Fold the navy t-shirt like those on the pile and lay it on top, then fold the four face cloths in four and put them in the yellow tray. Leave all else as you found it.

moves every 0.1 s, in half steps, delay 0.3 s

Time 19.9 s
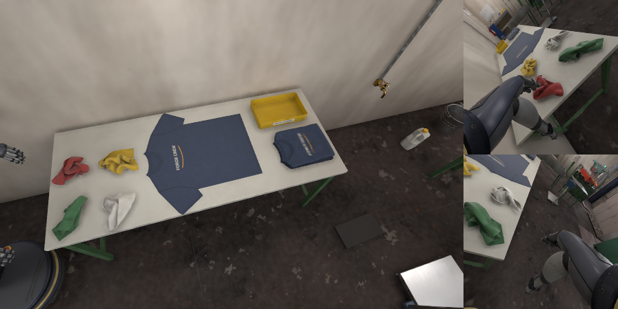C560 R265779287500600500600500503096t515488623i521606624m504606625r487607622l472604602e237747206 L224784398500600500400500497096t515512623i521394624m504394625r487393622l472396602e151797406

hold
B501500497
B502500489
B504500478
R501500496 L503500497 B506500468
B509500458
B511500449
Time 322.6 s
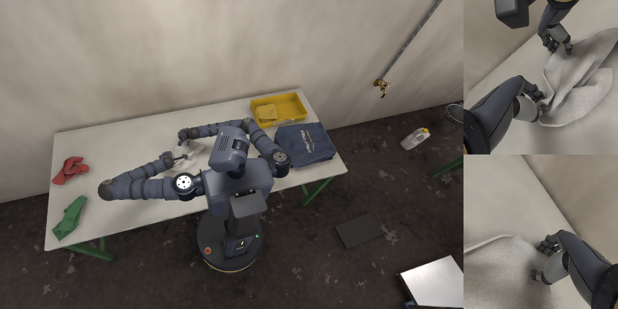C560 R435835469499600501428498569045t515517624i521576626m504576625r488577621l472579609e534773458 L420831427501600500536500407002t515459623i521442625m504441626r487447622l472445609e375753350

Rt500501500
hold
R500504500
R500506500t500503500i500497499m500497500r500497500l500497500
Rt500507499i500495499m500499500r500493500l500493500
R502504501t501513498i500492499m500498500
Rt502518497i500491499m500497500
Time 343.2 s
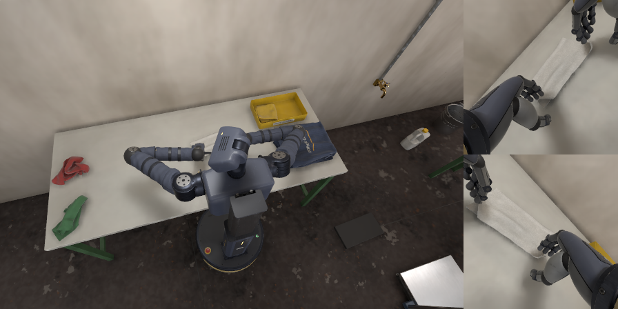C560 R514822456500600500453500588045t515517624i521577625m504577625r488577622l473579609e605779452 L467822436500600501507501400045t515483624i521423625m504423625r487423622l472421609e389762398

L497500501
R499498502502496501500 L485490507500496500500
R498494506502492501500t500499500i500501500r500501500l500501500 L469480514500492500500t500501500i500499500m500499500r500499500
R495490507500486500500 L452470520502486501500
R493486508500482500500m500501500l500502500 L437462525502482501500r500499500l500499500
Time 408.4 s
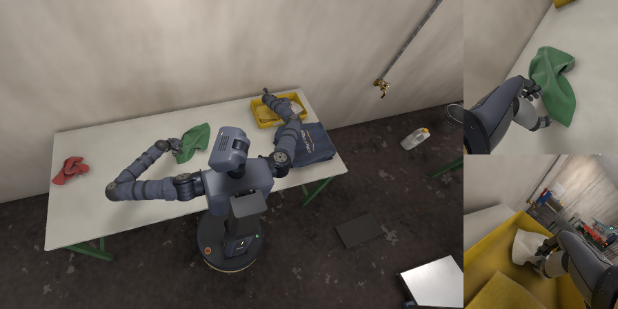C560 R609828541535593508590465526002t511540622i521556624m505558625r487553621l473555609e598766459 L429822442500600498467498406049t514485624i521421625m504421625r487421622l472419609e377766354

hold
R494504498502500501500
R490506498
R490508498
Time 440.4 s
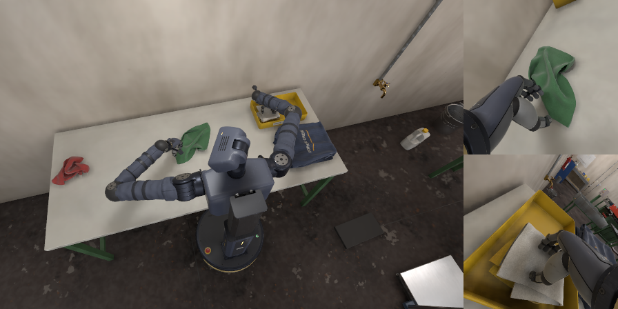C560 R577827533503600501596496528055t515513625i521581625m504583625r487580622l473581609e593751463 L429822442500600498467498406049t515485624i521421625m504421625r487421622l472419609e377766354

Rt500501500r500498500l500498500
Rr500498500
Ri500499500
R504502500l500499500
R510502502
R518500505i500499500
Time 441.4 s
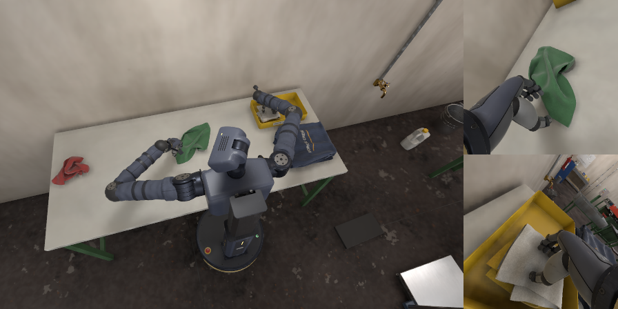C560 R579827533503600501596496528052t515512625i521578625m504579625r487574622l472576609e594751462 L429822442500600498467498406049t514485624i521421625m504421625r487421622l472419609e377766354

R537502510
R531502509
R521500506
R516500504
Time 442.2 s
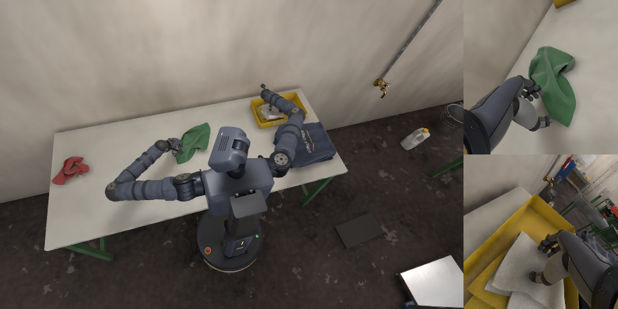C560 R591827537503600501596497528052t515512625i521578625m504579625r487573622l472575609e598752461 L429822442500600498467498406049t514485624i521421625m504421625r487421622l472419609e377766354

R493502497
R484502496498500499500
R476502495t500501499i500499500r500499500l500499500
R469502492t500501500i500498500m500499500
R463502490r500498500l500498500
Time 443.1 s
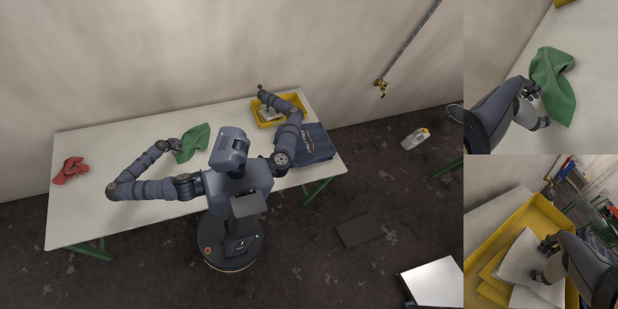C560 R585828535504600501596496528046t515516624i521577625m504578625r487573622l472574609e596752462 L429822442500600498467498406049t515485624i521421625m504421625r487421622l472419609e377766354

R482504495t500499500i500498500m500498500r500498500l500498500
Ri500498500m500498500
Ri500497500
Rt499498500m500498500r500498500
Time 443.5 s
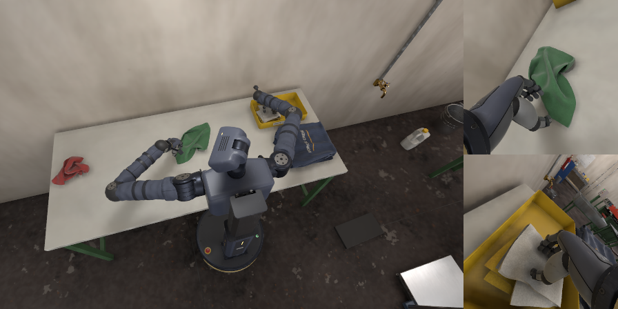C560 R579828533504600501596496528043t515518624i521576625m504576625r487571622l472573609e594753463 L429822442500600498467498406049t515485624i521421625m504421625r487421622l472419609e377766354

Rl501499500
Ri500498500m500498500
R500500500t500499500l500499500
R500492500t500498501i500499500m500499500r500501500l500501500
R499478502r500503500l500503500
R499468502t500497501i500502500m500502500r500507500l500508500
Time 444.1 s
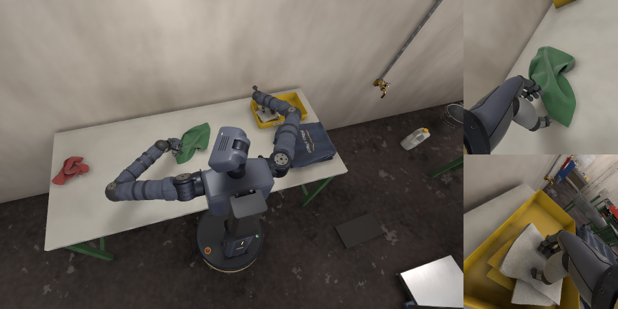C560 R578828533504600501596496528040t515520624i521575626m504575625r487569622l473570609e594753463 L429822442500600498467498406049t515485624i521421625m504421625r487421622l472419609e377766354

R500466500502500501500t500498500i500503500m500503500r500507500l500508500
R501474498
hold
R502498501
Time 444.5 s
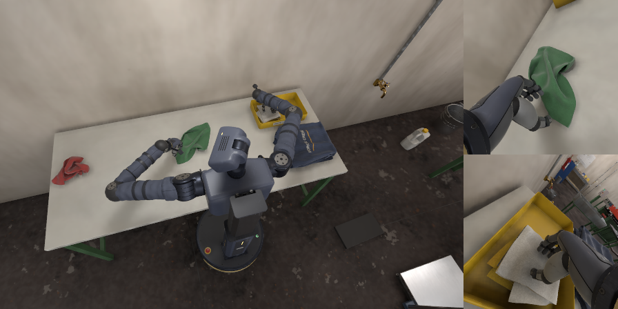C560 R578824533503600500596497528041t515518625i521574626m504574625r487572622l473574609e594751462 L429822442500600498467498406049t515485624i521421625m504421625r487421622l472419609e377766354

hold
hold
R495488496500496500500
R489472494501492498500
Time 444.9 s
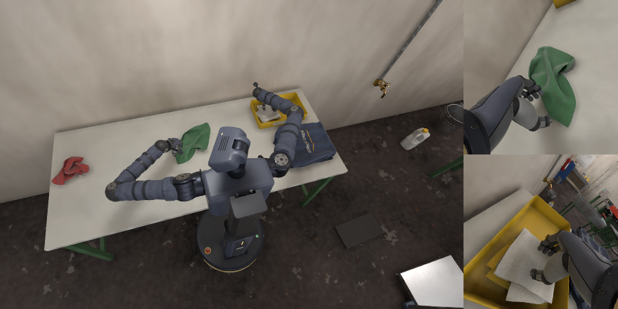C560 R578821533503600501596497528045t515517625i521577626m504577626r487577622l472579609e596749462 L429822442500600498467498406049t514485624i521421625m504421625r487421622l472419609e377766354

R481454488501488498500
R472440483501482496500i500499500 L498498499t500499500i500501500m500501500l500501500
R464442478500476496500e514464490
R455460472499472497500t500501500m500499500r500499500l500499500e512470492 L498498499
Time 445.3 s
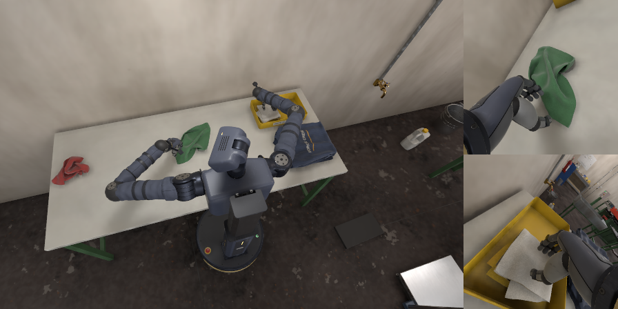C560 R577818533504600502595496531045t515517625i521577626m504577626r487577622l472579609e597748461 L429822442500600498467498406049t515485624i521421625m504421625r487421622l472419609e377766354

R448476467501470498500i500499500e509476493 L499498497
R443484463501470498500i500499500l500500499 L499498497
R441488458500470500500t500501500i500499500m500498500l500499500 L498496499499502502500
R437490457499470502500i500498500m500499500r500498500 L496496499r500501500
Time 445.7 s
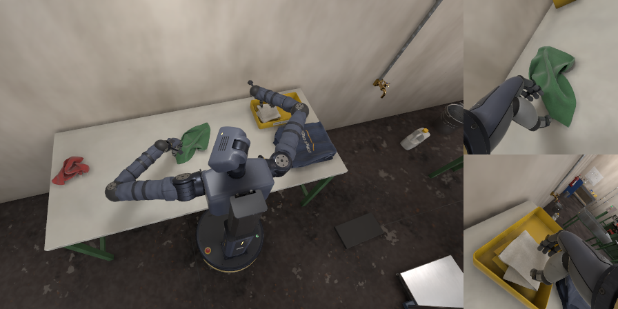C560 R569807528506600503588494547044t515517625i521576626m504577626r487577622l472579609e600741460 L429821442500600498467498406047t515484624i521422625m504422625r487421622l472419609e376766353

R433492455497470501500t500504500i500497500l500498500 L497496497500502500500
R430492452498468499500t500501500i500498500m500499500l500499500e488490504 L497496497500502500500
R429492450500468500500t500503500i500498500m500498500l500498500e483484504 L497496497500502500500
R427494449500470500500t500501500m500499500r500499500 L497496497498502499500
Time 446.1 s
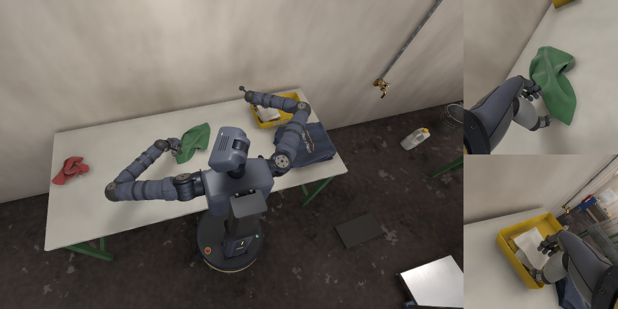C560 R556804519505600505575493566042t515518625i521575626m504575625r487576622l472578609e601738459 L428821442499600498466498406047t515484624i521422625m504422625r487421622l472419609e376766353

R427496449499470502500m500498500l500498500 L497496497498502499500i500501500
R427498449499468502500r500498500l500499500 L494498498499502502500
R429500450500470500500m500498500l500499500 L496498499499504502500
R429500450498472499500t500501500i500499500r500498500l500499500e468492511 L497496497
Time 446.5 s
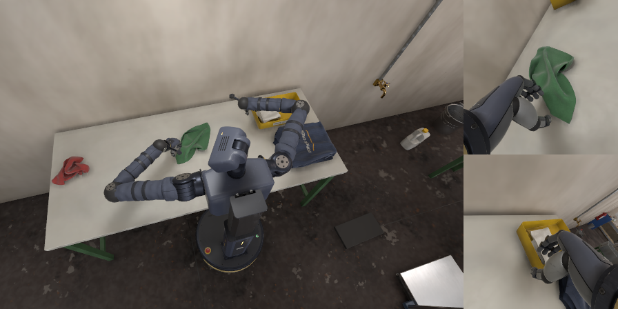C560 R540802508505600506558492581037t515521625i521572626m504574625r487574622l472576609e598736460 L428820441499600497465497406047t515484624i521422625m504422625r487422622l472419609e376765352

R430502448497472501500m500499500e460488510 L495496496500502500500
R431506446499472502500i500498500m500499500l500499500 L495498496500504500500t500499500m500501500l500501500
R429510445500474500500t500504499i500498499l500498500 L497498497
R429514445498474499500t499501500i500499500m500499500r500499500l500499500 L496496499500502500500
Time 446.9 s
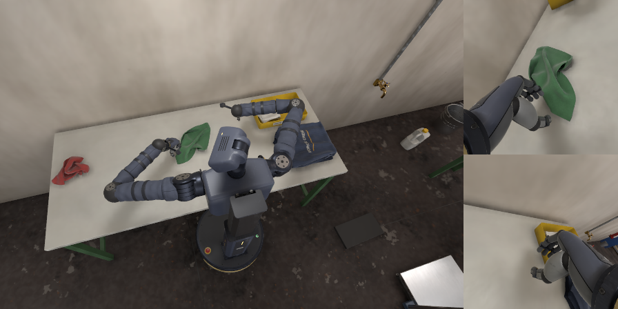C560 R524802497503600506537493592035t515521625i521572626m504572625r487572622l472575609e591735462 L427819440498600497463496407047t515484624i521423625m504422625r487422622l472419609e376764352

R428520443497474501500t500504500i500498500l500499500e446506512 L494496498500504500500
R428522443499474502500t500507499i500496500m500498500r500498500l500499500e439506509 L493498495r500501500
R428524443500474500500t500503500i500499500r500499500e437510508 L496498494498502499500i500501500
R430526443498474499500t500499500r500499500l500498500e438514506 L495498496497504501500
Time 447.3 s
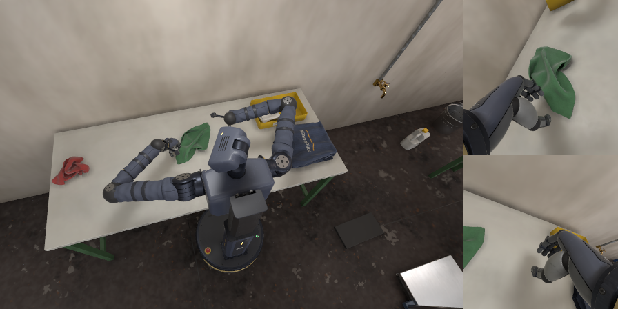C560 R508804485502600506518493598031t515524624i521569625m504571625r487571622l472573609e581735465 L426819440498600497461496408046t515484624i521423625m504423625r487422622l472420609e376763351

R429526445497476501500e435518503 L494498498
R430528448499476502500e435522501 L495498496500504500500
R431530450499476502500e435520497 L495500496
R432534453500480500500 L495500496500502500500
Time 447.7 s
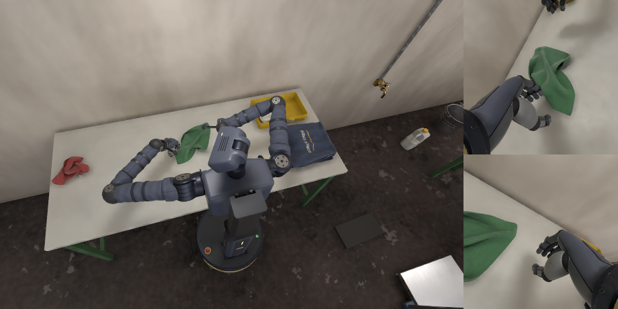C560 R492809472501600506498494600026t515527624i521568625m504569625r487570622l472572609e566737466 L424818439498600496458495409045t515484624i521423625m504423625r487423622l472420609e376762350

R435538456498484499500 L495500496
R441538463497488501500 L495500496500502500500
R453534471499490502500 L497500497
R467526479500492500500 L499500497
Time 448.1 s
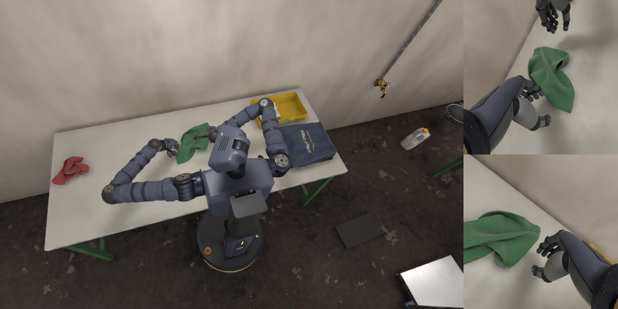C560 R477816461500600505481495598028t515525624i521568625m504569625r487569622l472571609e551742466 L423818438498600496456495410045t515484624i521424625m504423625r487423622l472420609e376762349

R482516487 L501500498500502500500
R491506495e490500498
Re498494499 L500500500e500498500
hold
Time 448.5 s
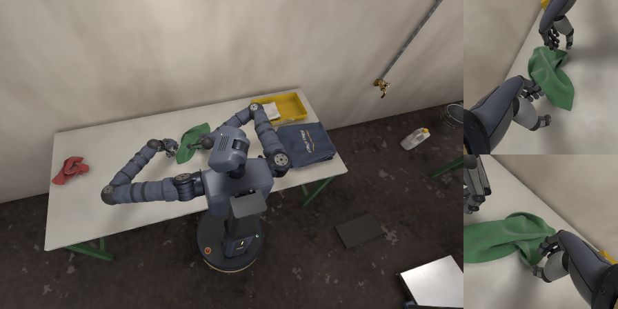C560 R466824454500600504473496596028t515525624i521568625m504569625r487569622l472571609e541749464 L422818437498600496456495410045t515484624i521424625m504423625r487423622l472420609e376761348

hold
hold
hold
R503510499
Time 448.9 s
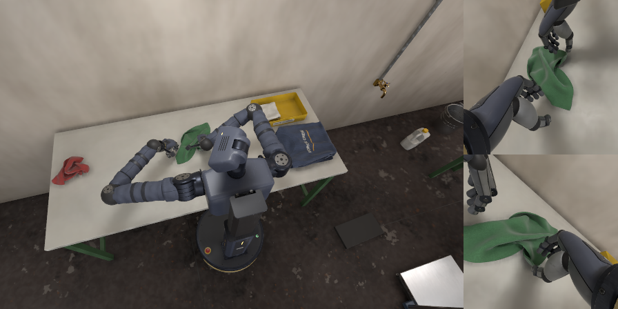C560 R465825454499600504473496596028t515525624i521568625m504569625r487569622l472571609e539749463 L422819437498600496455495411045t515484624i521424625m504423625r487423622l472420609e376761348

R501518498
R501522498500502500500
R501522498
R501522496501502503500
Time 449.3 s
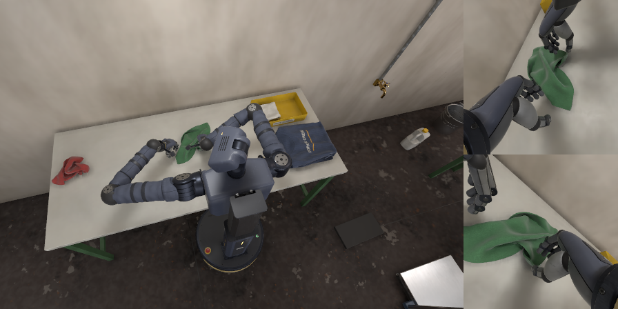C560 R465825454499600504473496596028t515525624i521568625m504569625r487569622l472571609e539749463 L422818437498600496455495411045t515484624i521424625m504423625r487423622l472420609e376761348

R501522496
R501522496500502500500
R501520498
R500512500500502500500
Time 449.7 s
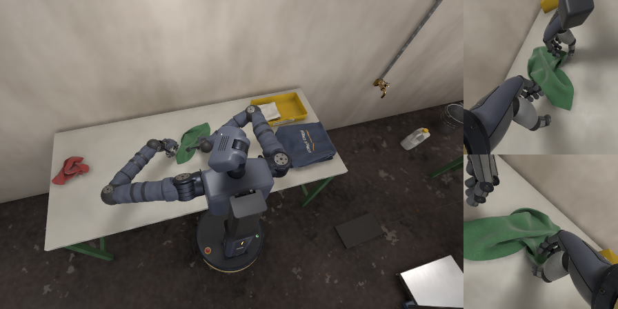C560 R465830453499600504474496596028t515525624i521568625m504569625r487569622l472571609e538753463 L422818437498600496455495411045t515484624i521424625m504423625r487423622l472420609e376761348

R500504500
hold
hold
Rt500503500i500497500m500497500r500497500l500497500
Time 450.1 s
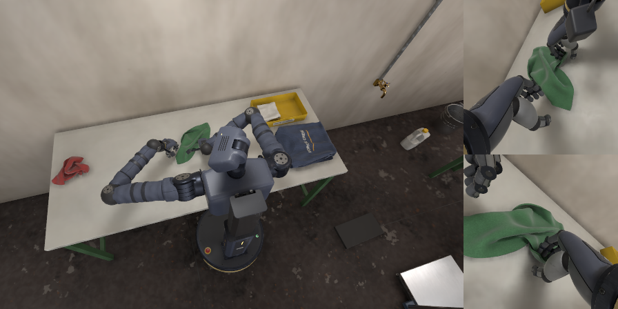C560 R465834453499600504475496597028t515525624i521568625m504569625r487569622l472571609e538756462 L422818437498600496455495411045t515484624i521424625m504423625r487423622l472420609e376761348

Rt500504499m500499499r500494500l500494500
Rt500502500m500497500r500497500l500498500
Rt500505499i500497499r500495500l501495500
Rt500501501i500497500r500498500l501499500
Rt500501500i500498500r500496500l500496500
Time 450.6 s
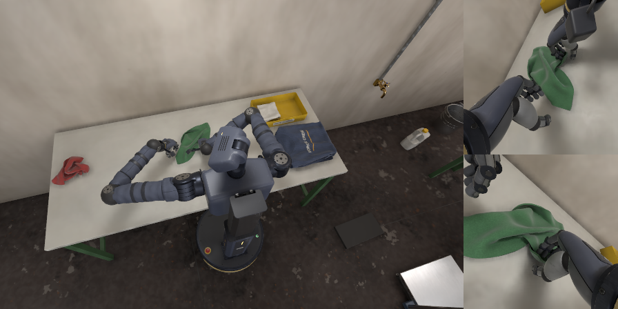C560 R465834453499600504476496597024t515528624i521566625m504567625r487565622l472567609e538756462 L422818437498600496455495411045t515484624i521424625m504423625r487423622l472420609e376761348

Rt500506498i500496499m500498499r500497500l500497500
Rt500502500i500499500m500499500
Rt500507498i500497499m500498499r500498500l500498500
Rt501511497i500495499m500497499
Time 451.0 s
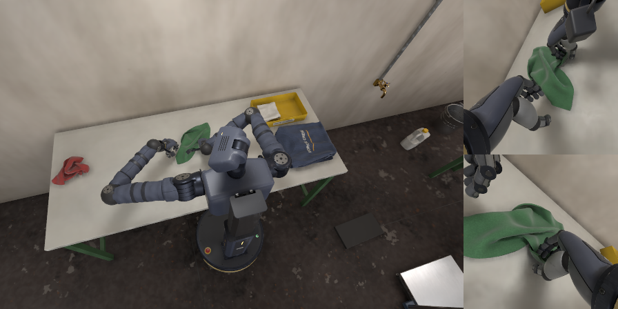C560 R465834453499600504476496597020t515530624i521563625m504565625r487562622l472564609e538756462 L422818437498600496455495411045t515484624i521424625m504423625r487423622l472420609e376761348

Rt500498500i500501500m499500500
Rt500500501i500499500m500499500l500499500
Rt499496503i500499501m500497501r500498500l500498500
Ri500498501
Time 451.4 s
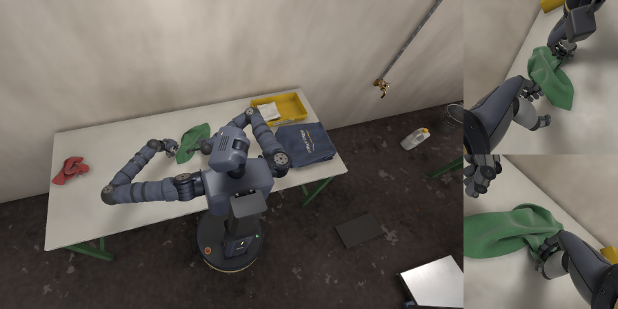C560 R465834453499600504476496597006t516539622i521559624m504563624r487559622l472561609e538756462 L422818437498600496455495411045t515484624i521424625m504423625r487423622l472420609e376761348

Rt499501501i500498501m500496501
Rt500503499i500499500m500499500r500497500l500497500
Rt501511497i500495498m500497499r500496500l500496500
Rt502515495i500492497m500496498
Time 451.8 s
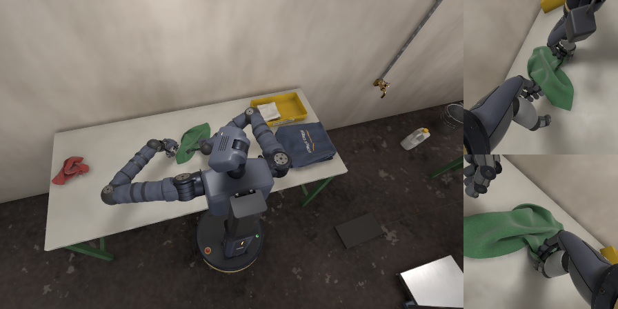C560 R465834453499600504476496597009t515535624i521559625m504560625r487558622l472560609e538756462 L422818437498600496455495411045t515484624i521424625m504423625r487423622l472420609e376761348

hold
Rt501513495i500493498
Rt501513495
Rt501514495i499492498m500496499
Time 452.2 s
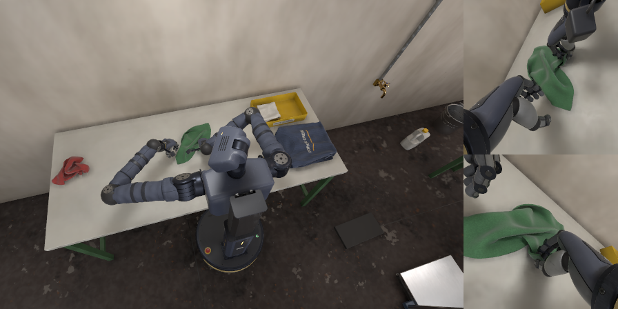C560 R465834453499600504476496597002t515540623i521557625m504558625r487554622l472556609e538756462 L422818437498600496455495411045t515484624i521424625m504423625r487423622l472420609e376761348

Ri499492497r500499500l500499500
hold
Rt502515494i499491496m501496498r500498500
Ri499491497
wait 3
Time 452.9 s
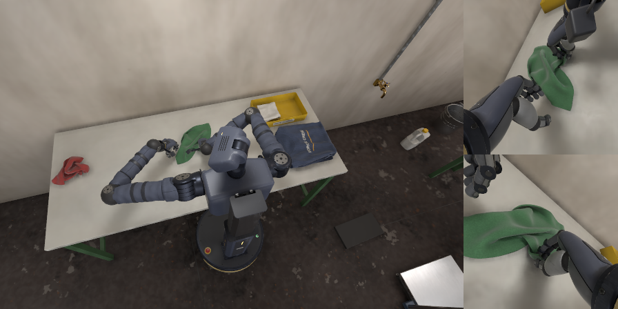C560 R465834453499600504476496597001t515541623i521557625m504558625r487552622l472555609e538756462 L422818437498600496455495411045t515484624i521424625m504423625r487423622l472420609e376761348

hold
R500498500
R502492501500498500500e498490499
R504482500e502482501
R508474501500496500500e511478504 Le500502500
R512470502500494500500
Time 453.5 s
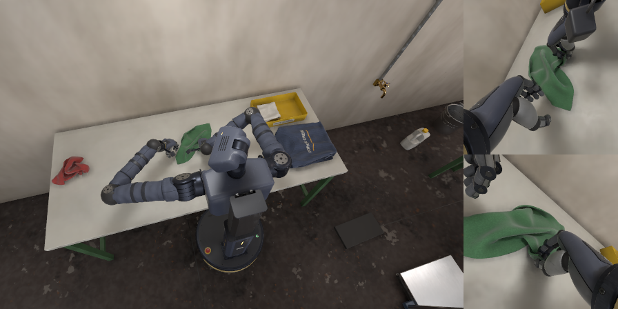C560 R465834453499600504475496597001t515541623i520557625m505557625r487552622l472555609e538756462 L422818437498600496455495411045t515484624i521424625m504423625r487423622l472420609e376761348

R518470505500490500500
R524470509500488500500
R533474515500486500500
R538476519500486500500
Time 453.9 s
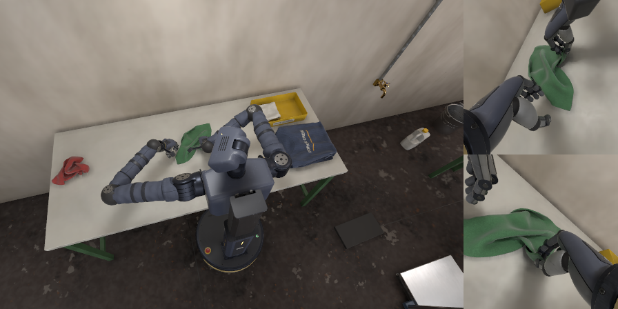C560 R467828453499600504472495596001t515541623i520557625m505557625r487552622l472555609e540751463 L422818437498600496455495411045t515484624i521424625m504423625r487423622l472420609e376761348

R541480522500488500500e557472509
R541484522498488499500e557472507
R541488522498488499500
R539494521500488500500
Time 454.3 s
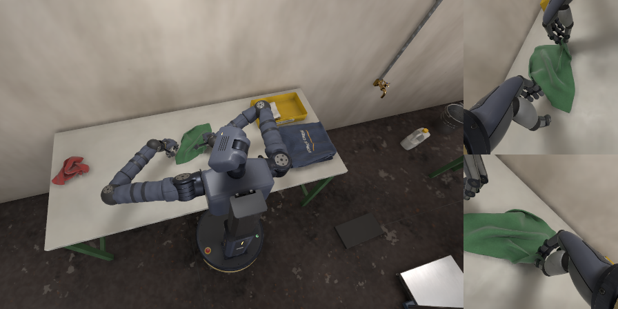C560 R475823457498600504462495592001t515541623i520557625m505557625r487552622l472555609e550746466 L422818437498600496455495411045t515484624i521424625m504423625r487423622l472420609e376761348

R538496523500490500500
R538496525500490500500
R538496523500490500500
R538496525500490500500e554486493
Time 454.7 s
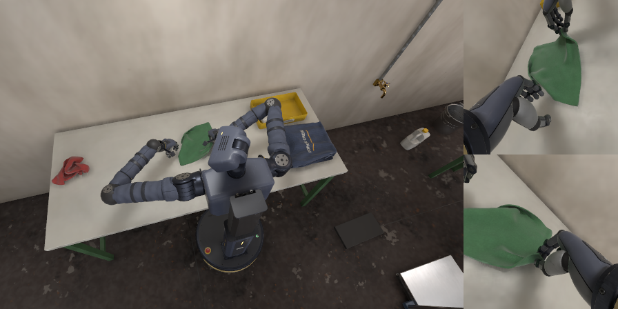C560 R483820461498600504454496589001t516541623i520557625m505557625r487552622l472555609e563741467 L422818437498600496455495411045t515484624i521424625m504423625r487423622l472420609e376760348

R537498527500490500500e548486491
R538498525500492500500e553490490
R536498524500492500500e551492489
R530500522500492500500e540494490
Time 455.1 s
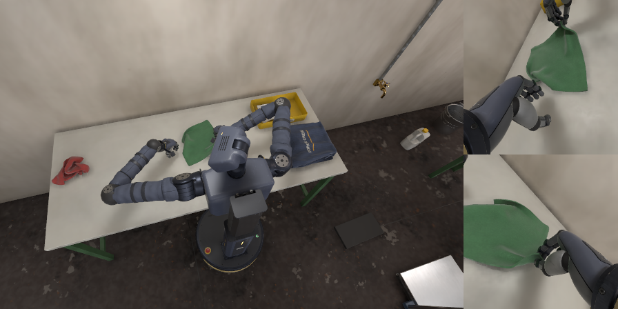C560 R492820467498600504447496585001t516541623i520557625m505557625r487552622l472555609e575739466 L422818437498600496455495411045t515484624i521424625m504423625r487423622l472420609e376761348

R523498519500494500500
R517500513500496500500
R508500507
hold
